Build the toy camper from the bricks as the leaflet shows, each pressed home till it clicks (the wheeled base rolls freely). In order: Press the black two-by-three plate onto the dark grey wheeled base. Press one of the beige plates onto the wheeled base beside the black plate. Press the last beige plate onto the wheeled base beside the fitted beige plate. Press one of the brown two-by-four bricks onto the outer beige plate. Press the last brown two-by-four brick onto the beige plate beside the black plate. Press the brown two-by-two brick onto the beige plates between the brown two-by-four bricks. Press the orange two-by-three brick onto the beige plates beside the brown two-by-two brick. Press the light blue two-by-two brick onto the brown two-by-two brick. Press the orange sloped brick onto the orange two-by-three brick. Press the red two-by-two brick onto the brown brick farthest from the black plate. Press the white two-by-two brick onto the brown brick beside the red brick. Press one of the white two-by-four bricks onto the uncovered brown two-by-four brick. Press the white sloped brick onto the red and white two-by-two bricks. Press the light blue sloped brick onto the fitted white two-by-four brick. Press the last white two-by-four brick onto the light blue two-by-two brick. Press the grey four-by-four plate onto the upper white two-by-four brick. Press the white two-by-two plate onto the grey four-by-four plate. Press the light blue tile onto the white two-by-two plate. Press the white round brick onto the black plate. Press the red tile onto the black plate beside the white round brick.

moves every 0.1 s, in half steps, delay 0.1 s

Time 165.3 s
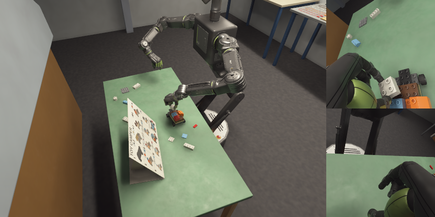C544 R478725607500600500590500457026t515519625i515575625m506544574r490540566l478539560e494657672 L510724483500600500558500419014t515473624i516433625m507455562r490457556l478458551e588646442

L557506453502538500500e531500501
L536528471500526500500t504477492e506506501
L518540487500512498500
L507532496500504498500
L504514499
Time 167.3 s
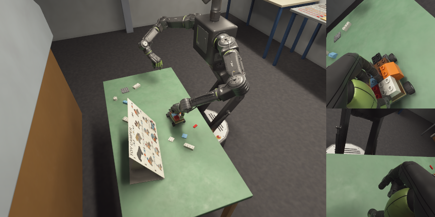C544 R478725607500600500590500457026t515519625i515575625m506544574r490540566l478539560e494656672 L515738477497600499541500409014t516473623i516433625m507455562r490457556l478458551e585651442

L506526499t501477493
hold
L507510494
L505498495501500496500
L503498497
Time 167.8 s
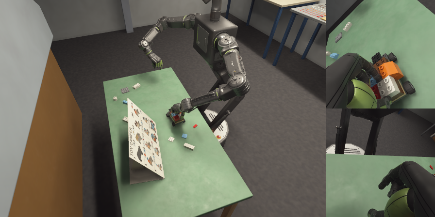C544 R477725607500600500590500457026t515519625i515575625m506544574r490540566l478539560e494656672 L516739477496600499541500409015t516474624i516433624m507455562r490457556l478458551e586651442

hold
hold
hold
hold
hold
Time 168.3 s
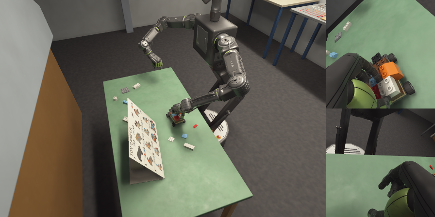C544 R477725607500600500590500457026t515519625i515575625m506544574r490540566l478539560e494656672 L516739477497600499541501409015t516474624i516433625m507455562r490457556l478458551e586651442

Rt500497500i501505501m500500504
Rt500488501i502514502m499505523 L502498501
Rt500477501i505523501m498528544
Rt500474498i506520498m498551542
Ri506515497m499548524
Rm503535506
